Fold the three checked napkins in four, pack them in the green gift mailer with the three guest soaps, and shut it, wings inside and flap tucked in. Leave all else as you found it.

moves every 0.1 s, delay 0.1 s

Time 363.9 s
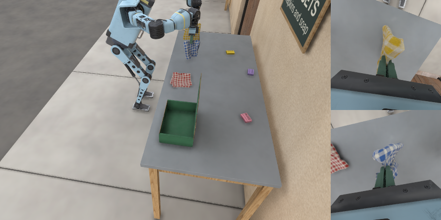C546 R552710632500600500512500599003e489661588 L562712701500600500513500599003e546667777

R499491501 L501483500
R499493501 L500487500
R500496500 L499492500
R500498500500501500500 L500495500
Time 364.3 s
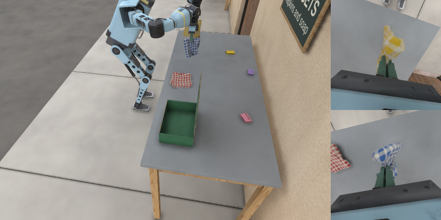C546 R552706633500600500513500599003e489660588 L562705701500600500513500599003e546663776

R500499500
hold
hold
hold
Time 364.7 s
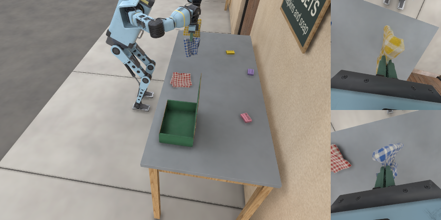C546 R552705633500600500514500599003e489660588 L562704701500600500513500599003e546663776

hold
hold
hold
hold
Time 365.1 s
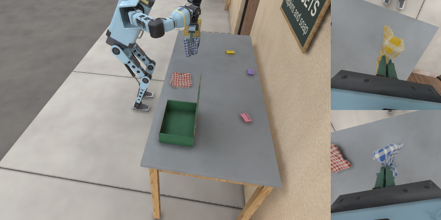C546 R552705633500600500514500599003e489660588 L562704701500600500513500599003e546663776

hold
hold
hold
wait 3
R501499504 L500499503
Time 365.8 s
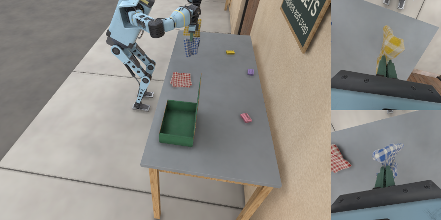C546 R552705633500600500514500599003e489660588 L562704701500600500513500599003e546663776

R502498509 L501498508
R502496517 L502496516500501500500
R503494525e515494511 L503494523
R505493531e519491515 L503493528e500495526
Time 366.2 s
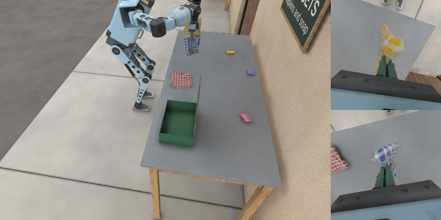C546 R552704638500600500514500599003e492659589 L563702706500600500514500599003e546663780

R505493535 L504493531
R505492536500501500500 L504492532
R505492536 L504492533500501500500
R505492536 L504492533e494487531
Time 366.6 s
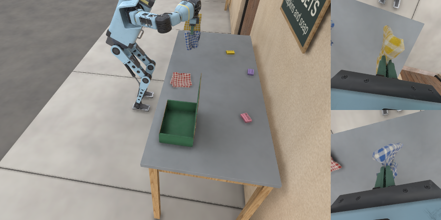C546 R555701653500600500515500599003e501656597 L565699720500600500514500599003e546661792

R505492536 L504492533e493485529
R505492536 L504492532e492491529
R505493536 L504493533
R506492536500501500500 L504492533
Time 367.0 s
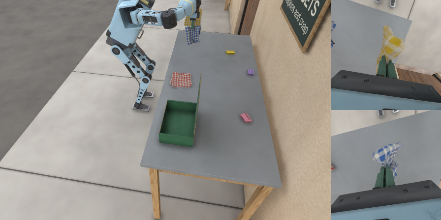C546 R557697670500600500515500599003e510653607 L566696735500600500515500599003e543657805

R505492536e516491528 L504492532501501500500
R505492536e515491529 L504492532
R505492536e514492530 L504491532
R505492536 L504492533
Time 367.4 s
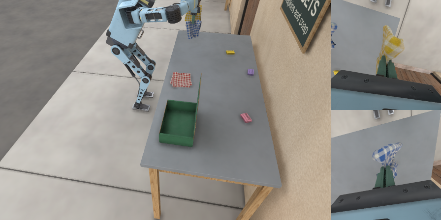C546 R559694686500600500516500599003e517650620 L568692749500600500515500599003e538657817

R505492536500501500500 L504493533500501500500e486491525
R505493536 L504493533
R505492535 L503491532
R505494532 L503493529
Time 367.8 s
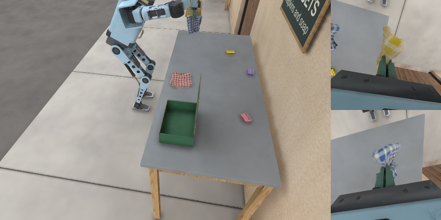C546 R561690702500600500517500599003e522647634 L570689764500600500516500599003e532654827

R504494527 L503494524
R503496519 L502496517
R502497511 L502497511e495496505
R501499505
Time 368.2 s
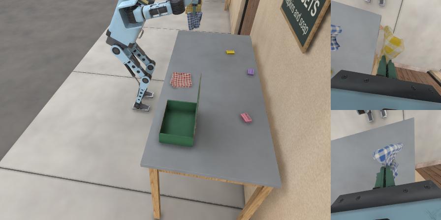C546 R563688712500600500517500599003e525646646 L571686773500600500516500599003e528654833

hold
hold
hold
hold
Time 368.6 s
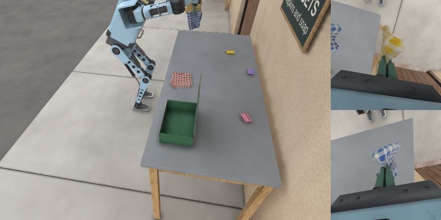C546 R563688713500600500516500599003e525646647 L571686774500600500516500599003e527653834

hold
B500499500
B500497500
B500495500
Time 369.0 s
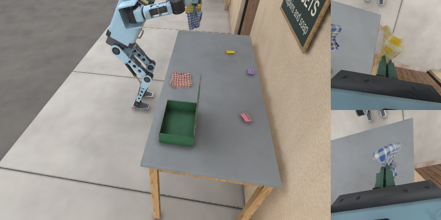C546 R563688713500600500516500599003e525646647 L571686774500600500516500599003e527653834

B500493500
B500492500
B500491500
B500489499
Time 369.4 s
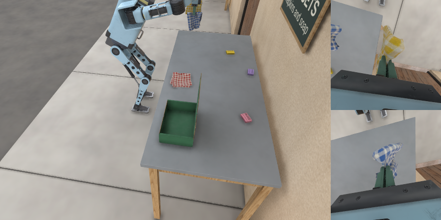C546 R563688710500600500516500599003e524646645 L570686770500600500516500599003e527654831

B500488499
B500486500
B500485500
B500484500
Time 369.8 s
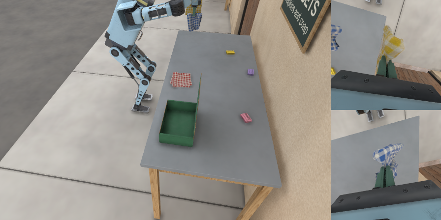C546 R562688704500600500517500599003e523646639 L570686765500600500517500599003e526653826

B499482500
B499481499
R499499499 B500480499
B500478500
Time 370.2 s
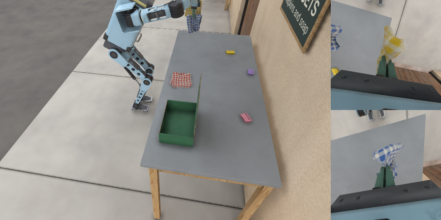C546 R560688696500600500517500599003e522646631 L568686756500600500517500599003e525654818

B500477500
B500476499
B500475499
B500473500
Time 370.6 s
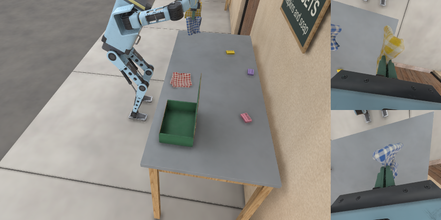C546 R559688685500600500517500599003e520646621 L567686746500600500517500599003e524653808

B500472500
B499471499
B499470499
B500470499
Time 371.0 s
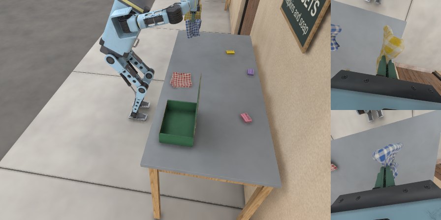C546 R557688673500600500517500599003e518646609 L565686733500600500517500599003e522653795

B500469499
B500467499
B500466500
B500466500
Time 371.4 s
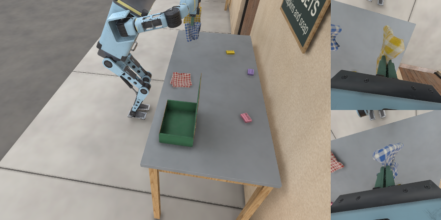C546 R555688658500600500517500598003e516646595 L563686719500600500517500598003e520654781

B499465499
L500500501 B499464499
B500464499
B500463499
